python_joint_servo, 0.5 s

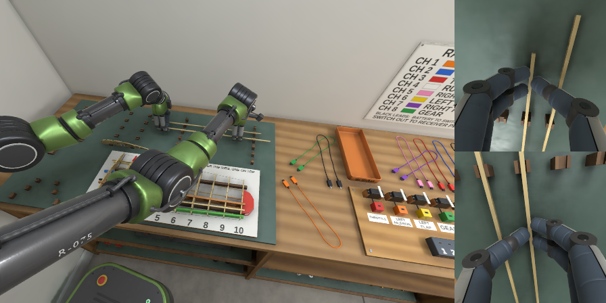R joints 12 49 44 16 -60 153, 779 -347 38, -6 -1 -100, -98 -19 6, 0, tips 0 -9 146, 12 8 147, -12 9 146. L joints -26 47 48 -24 -66 -139, 721 -52 38, -5 -1 -100, 98 19 -5, 0, tips 0 9 145, 12 -8 147, -12 -8 147. Torso joints 619. Base. Camera 225 -468 650, 59 17 -79, 33 -94 4
right.servo_j([0.211, 0.858, 0.776, 0.277, -1.046, 2.676])
right.gripper.move(0.000)
right.move_thumb(0.000, -0.009, 0.146)
right.move_index(0.012, 0.008, 0.147)
right.move_middle(-0.012, 0.009, 0.146)
left.servo_j([-0.456, 0.823, 0.839, -0.414, -1.155, -2.421])
left.gripper.move(0.000)
left.move_thumb(0.000, 0.009, 0.145)
left.move_index(0.012, -0.008, 0.147)
left.move_middle(-0.012, -0.008, 0.147)
torso.move(0.619)
base.move(0.000, 0.000, 0.000)

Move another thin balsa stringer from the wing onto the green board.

right.servo_j([0.210, 0.852, 0.788, 0.275, -1.051, 2.679])
right.move_thumb(0.000, -0.005, 0.144)
right.move_index(0.012, 0.003, 0.145)
right.move_middle(-0.012, 0.006, 0.145)
left.servo_j([-0.455, 0.822, 0.841, -0.414, -1.156, -2.422])
left.move_thumb(0.000, 0.005, 0.144)
left.move_index(0.012, -0.004, 0.145)
left.move_middle(-0.012, -0.006, 0.146)
